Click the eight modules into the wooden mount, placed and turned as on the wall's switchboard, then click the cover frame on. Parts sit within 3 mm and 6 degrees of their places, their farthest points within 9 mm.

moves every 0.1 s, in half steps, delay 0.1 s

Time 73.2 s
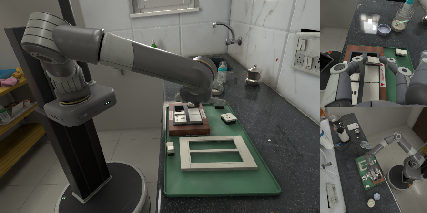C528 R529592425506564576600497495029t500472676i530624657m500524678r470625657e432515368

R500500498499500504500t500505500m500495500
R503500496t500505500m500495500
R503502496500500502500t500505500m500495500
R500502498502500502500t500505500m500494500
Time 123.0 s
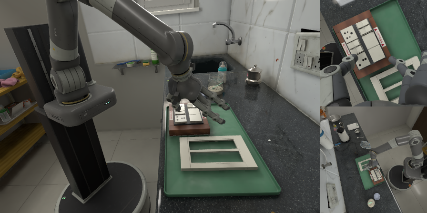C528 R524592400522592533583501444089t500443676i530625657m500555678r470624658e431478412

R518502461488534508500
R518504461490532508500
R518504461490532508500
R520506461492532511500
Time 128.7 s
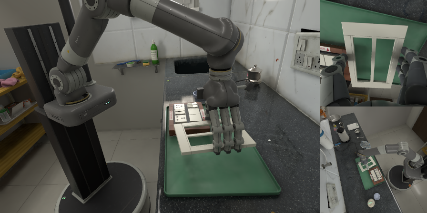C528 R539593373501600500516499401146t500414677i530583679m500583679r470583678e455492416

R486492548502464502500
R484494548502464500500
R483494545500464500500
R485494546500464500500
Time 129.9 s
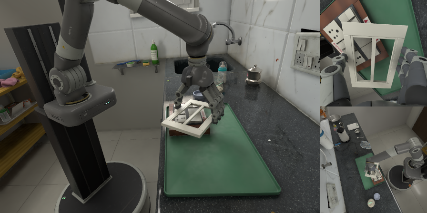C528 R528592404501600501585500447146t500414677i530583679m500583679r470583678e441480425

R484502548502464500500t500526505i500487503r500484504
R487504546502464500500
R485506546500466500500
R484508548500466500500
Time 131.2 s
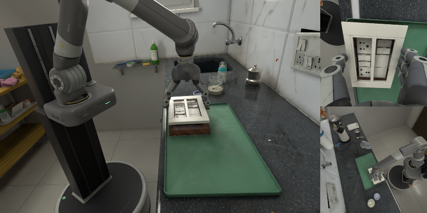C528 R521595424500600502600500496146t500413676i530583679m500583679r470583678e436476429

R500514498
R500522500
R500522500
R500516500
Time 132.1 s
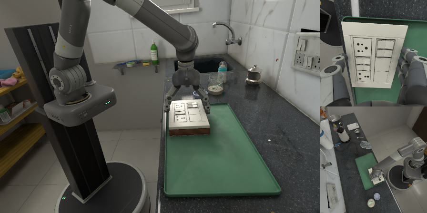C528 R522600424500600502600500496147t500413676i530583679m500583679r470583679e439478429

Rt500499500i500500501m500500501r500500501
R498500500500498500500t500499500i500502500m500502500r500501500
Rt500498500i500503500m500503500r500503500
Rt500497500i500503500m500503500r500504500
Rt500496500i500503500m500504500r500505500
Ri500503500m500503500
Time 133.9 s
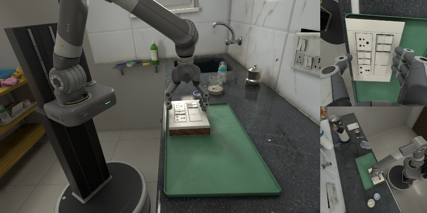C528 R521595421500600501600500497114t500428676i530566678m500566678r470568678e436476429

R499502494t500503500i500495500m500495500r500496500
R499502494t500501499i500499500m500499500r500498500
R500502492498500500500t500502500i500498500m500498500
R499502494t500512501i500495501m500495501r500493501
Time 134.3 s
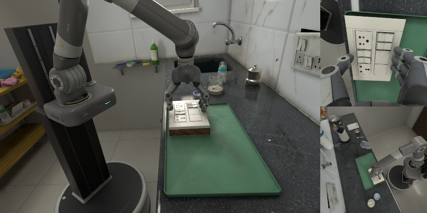C528 R521596419500600500600500497109t500431676i530564678m500563678r470565678e437477428

R499502496t500503500i500501500m500501500r500499500
Rr500501500
Rt500497499
hold
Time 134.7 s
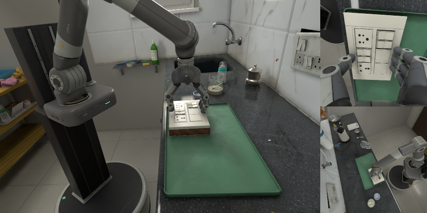C528 R521596419500600500600500497107t500434676i530564678m500564678r470564678e437477428

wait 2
R498504500
R498508500500502500500
R500512500
R500516500
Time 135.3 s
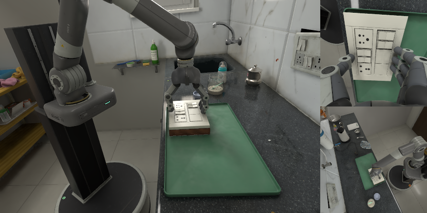C528 R521597419500600500600500496107t500433676i530564678m500564678r470564678e437477428

R500520502
R500526500
R498532500
R498538500m500501500
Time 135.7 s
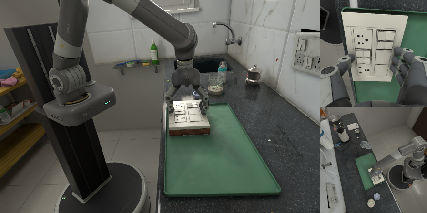C528 R521598419501600500600499496108t500433675i530564678m500564678r470564678e438477428

R498540500
Rt500501501i500501501m500502501r500502500
hold
Ri500502501
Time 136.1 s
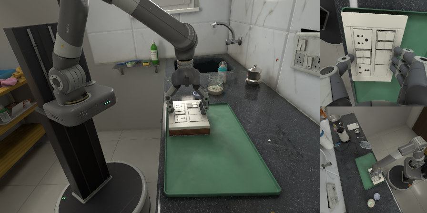C528 R521598419501600500600499496108t500432675i530564678m500564678r470563678e438477428

R498534502t500499502i500505501m500505501r500505501
R498506502t500491501i500514500m500515500r500514500
R498476502t500478500i500526499m500526499r500526499
R496460501t500479500i500524499m500526498r500524499
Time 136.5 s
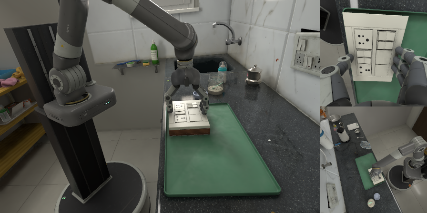C528 R521596419500600500600500496131t500424676i530577679m500578679r470578678e436477428

R487454502t500487500i500510500m500510500r500509500
R483456503t500495501i500504500m500504500r500503500
R483452505t500496500m500500501
R481450504i500501500
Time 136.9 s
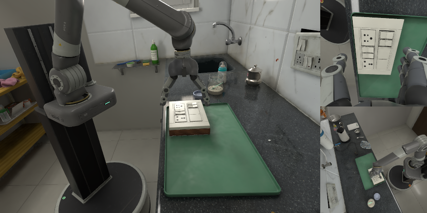C528 R518586420500600500600500496152t500410677i530591678m500591678r470590678e429473431

R479450504
R479450504m500499500
R479450504
R479450504
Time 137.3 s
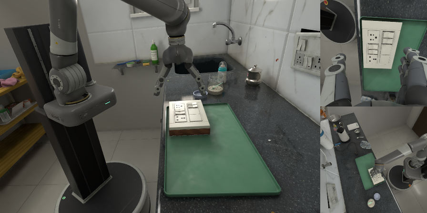C528 R513575421501600500600499496152t500407676i530591678m500590678r470591678e421470434

R479454504
R483462503
R487472502
R494486501
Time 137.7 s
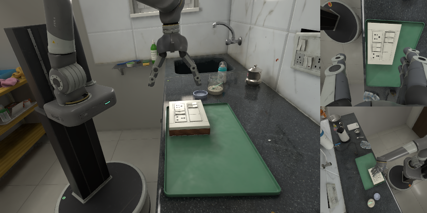C528 R509566421501600500600499496152t500407676i530591678m500590678r470591678e415468436

hold
R500500500
hold
hold
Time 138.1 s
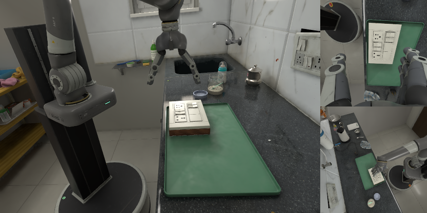C528 R509565421500600500600500496152t500407676i530591678m500590678r470591678e415468436

hold
hold
hold
hold
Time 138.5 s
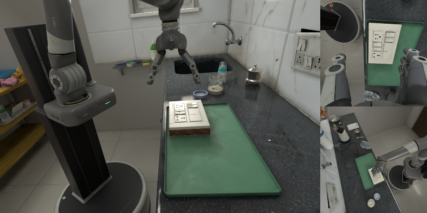C528 R509565421500600500600500496152t500407676i530591678m500590678r470591678e415468436

hold
hold
hold
hold
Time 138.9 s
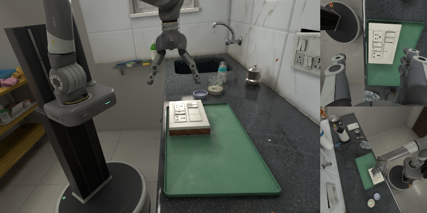C528 R509565421500600500600500496152t500407676i530591678m500590678r470591678e415468436

done
